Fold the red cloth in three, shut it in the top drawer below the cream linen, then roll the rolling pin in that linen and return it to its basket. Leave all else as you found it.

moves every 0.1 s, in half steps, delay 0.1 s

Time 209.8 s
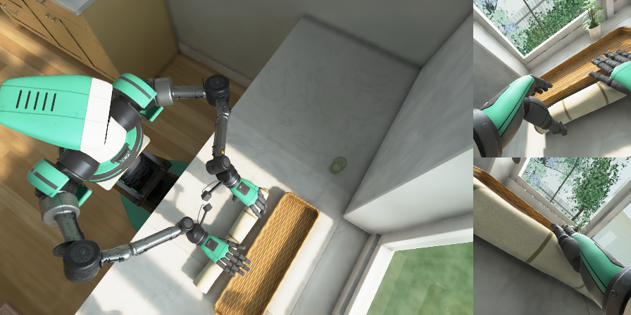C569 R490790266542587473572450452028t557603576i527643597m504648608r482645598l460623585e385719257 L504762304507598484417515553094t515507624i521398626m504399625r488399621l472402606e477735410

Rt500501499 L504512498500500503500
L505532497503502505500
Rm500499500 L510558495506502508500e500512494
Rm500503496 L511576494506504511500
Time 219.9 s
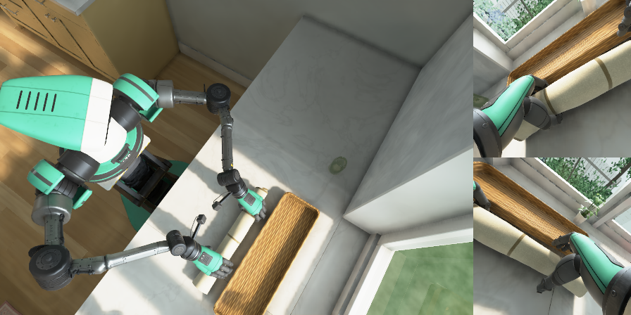C569 R478779262510599505583494445095t515492624i521601625m504602625r487602622l472601604e372708253 L507787302499599489417505556040t516482624i521426625m504427625r487431622l473432609e477743407

R500536500e510524495
Re502518494
R498506499
R499498502
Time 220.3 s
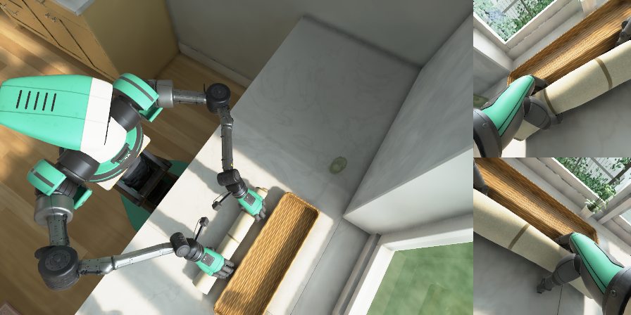C569 R479787262509599506583495445095t515492624i521602625m504602625r487602622l472601604e374712252 L507786302499599489417505556040t516482624i521426625m504427625r487431622l473432609e477743407

hold
hold
R500498500
Rt500502500i500497500m500497500r500497500l500498501
R501498498t500508500i500491500m500491500r500491500l501494503
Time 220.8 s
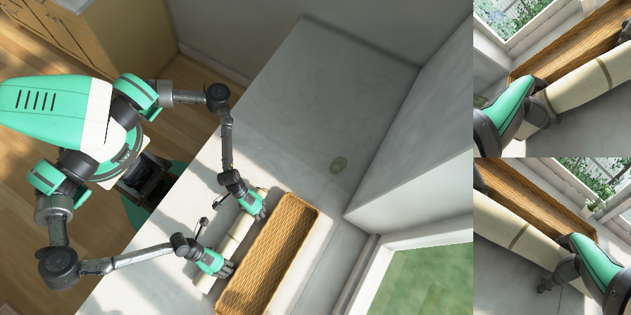C569 R479787262510599506583495445095t515492624i521602625m504602625r487602622l472601604e374712252 L507787302499599489417505556040t516482624i521426625m504427625r487431623l473432609e477743407

R501496498t500511500i500488500m500488500r500488500l501491504
R503496497t500511500i500489500m500488500r500488500l501491504 L500496500
R503496497t500511500i500489500m500488500r500488500l500490502
R504496498t500511500i500489500m500488500r500488500l500489501
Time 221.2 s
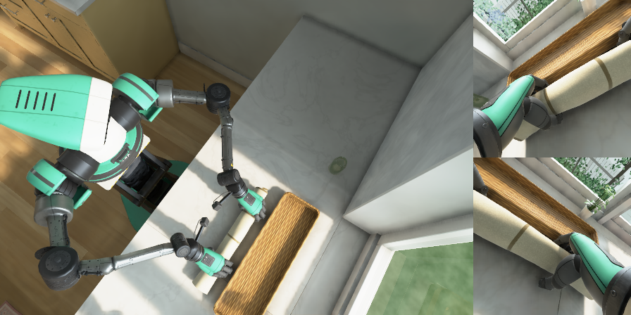C569 R479786261510599506583495445071t515503625i521589626m504589625r487590622l473592608e374712252 L507786302499599489417505556040t516482624i521426625m504427625r487431623l473432609e477743407

R504496498t500510500i500489500m500488500r500488500l500490500 L499494502
Rt500510500i500494500m500495500r500495500l500494499
R499494502t500508500i500494500m500495500r500495500 L499492502
R499478502t500504499i500497499m500499499r500494500l500494500 L499478502
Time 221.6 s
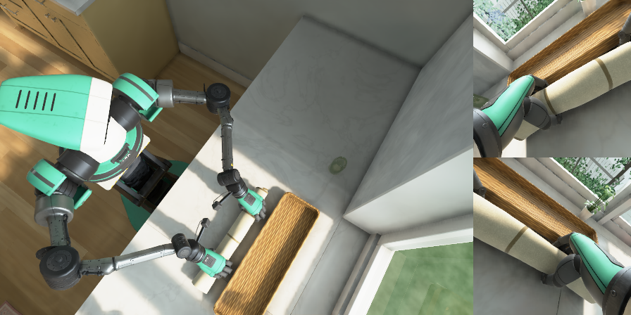C569 R480786261510599506583495445049t515513625i521577626m504577625r487577622l473579609e375712252 L507786302499599489417505556040t516482624i522426625m504427625r487432622l473432609e477743407

R499458502t501514498i500491499m500495499r500493500l500493500 L500458500t501478495
R500430500497500497500t501525495i499486497m500493498 L500432500497500497500r500502499e503470503
R500414500497502495500t501529494i499486497m500493498r501495499 L500414500495498496500i499514498
R500414500495502493500i500486497m500492498l500496500 L500414500495498493500
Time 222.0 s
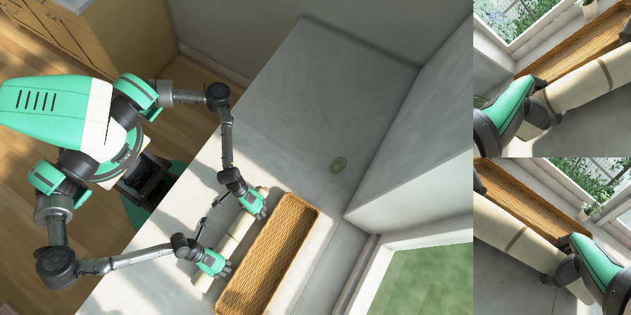C569 R480779261510599505583495445048t516512624i521575625m504575625r487575622l472575609e373710252 L507779302499599489417506556039t515481624i522426625m504428626r487432622l473432609e477740407

R498426499495502493500i500486497l500499500 L501426498495498493500t502479496
R500446500497502495500t501526495m500492499l500499500e489476506 L501448498497498495500t502483497i499511498m501506498
R500460500498502496500i499485497 L501460498l500501500
R500478500498502499500t501526494m500491498 L500480500t502483497
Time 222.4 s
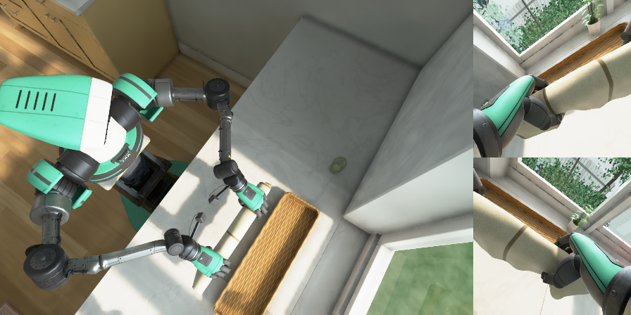C569 R480765261515599502582489444043t516516624i521574625m504574625r488574622l472574610e370705253 L508765301504599485417511555040t515482624i521426625m504428626r487432622l473432609e477735407

Rt501527494i499484497 L497490500498500499500t502481497i499512498m500507498
Lt502479496i499513498m500508498
Lt502478496r500502500
Lt502480496m500507498
